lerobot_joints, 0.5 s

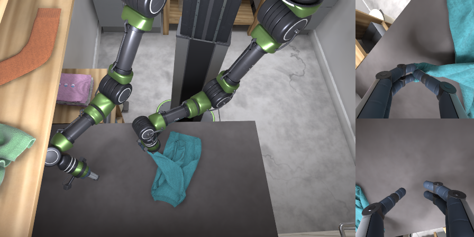R joints 27 27 68 46 -107 80, 583 -380 120, 2 11 -99, -15 -98 -11, 36, tips 0 -27 146, 12 26 147, -12 26 147. L joints -51 19 77 -19 -102 -71, 392 -179 81, -16 -29 -94, 47 82 -34, 0, tips 0 6 143, 12 -6 145, -12 -6 145. Torso joints 721. Base. Camera 734 -39 1186, -42 -1 -91, -17 98 7
{"right_j1.pos": 27.3, "right_j2.pos": 26.7, "right_j3.pos": 68.1, "right_j4.pos": 45.6, "right_j5.pos": -106.6, "right_j6.pos": 80.3, "right_grip.pos": 28, "right_thumb_x.pos": 0.0, "right_thumb_y.pos": -27.0, "right_thumb_z.pos": 145.6, "right_index_x.pos": 11.5, "right_index_y.pos": 26.0, "right_index_z.pos": 146.7, "right_middle_x.pos": -11.5, "right_middle_y.pos": 25.5, "right_middle_z.pos": 146.9, "left_j1.pos": -51.3, "left_j2.pos": 18.7, "left_j3.pos": 76.9, "left_j4.pos": -19.4, "left_j5.pos": -102.4, "left_j6.pos": -71.5, "left_grip.pos": 0, "left_thumb_x.pos": 0.0, "left_thumb_y.pos": 6.1, "left_thumb_z.pos": 142.6, "left_index_x.pos": 11.5, "left_index_y.pos": -6.4, "left_index_z.pos": 145.0, "left_middle_x.pos": -11.5, "left_middle_y.pos": -6.2, "left_middle_z.pos": 144.6, "t1.pos": 721.2, "forward.pos": 0.0, "left.pos": 0.0, "turn_left.pos": 0.0}

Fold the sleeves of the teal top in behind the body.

{"right_j1.pos": 27.3, "right_j2.pos": 26.7, "right_j3.pos": 68.1, "right_j4.pos": 45.6, "right_j5.pos": -106.6, "right_j6.pos": 80.3, "right_grip.pos": 28, "right_thumb_x.pos": 0.0, "right_thumb_y.pos": -26.9, "right_thumb_z.pos": 145.6, "right_index_x.pos": 11.5, "right_index_y.pos": 26.1, "right_index_z.pos": 146.7, "right_middle_x.pos": -11.5, "right_middle_y.pos": 25.6, "right_middle_z.pos": 146.8, "left_j1.pos": -50.3, "left_j2.pos": 19.4, "left_j3.pos": 75.5, "left_j4.pos": -15.4, "left_j5.pos": -99.9, "left_j6.pos": -71.3, "left_grip.pos": 0, "left_thumb_x.pos": 0.0, "left_thumb_y.pos": 1.5, "left_thumb_z.pos": 140.7, "left_index_x.pos": 11.5, "left_index_y.pos": -1.5, "left_index_z.pos": 142.9, "left_middle_x.pos": -11.5, "left_middle_y.pos": -2.7, "left_middle_z.pos": 143.4, "t1.pos": 721.2, "forward.pos": 0.0, "left.pos": 0.1, "turn_left.pos": 0.0}
